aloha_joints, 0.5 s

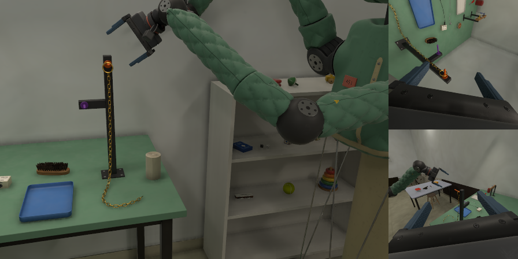R joints 156 13 123 112 -86 -100 33, 617 -633 603, 80 60 -7, 60 -78 18, 110. L joints 81 1 -56 79 -132 70 123, 919 -305 533, 60 -56 -57, 51 -28 81, 110. Torso joints 712. Camera 1263 897 707, -43 -84 -34, -90 44 3
[1.409, 0.011, -0.978, 1.386, -2.299, 1.225, 2.151, 1.00, 2.719, 0.227, 2.139, 1.951, -1.504, -1.745, 0.573, 1.00, 0.712]

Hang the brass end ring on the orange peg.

done
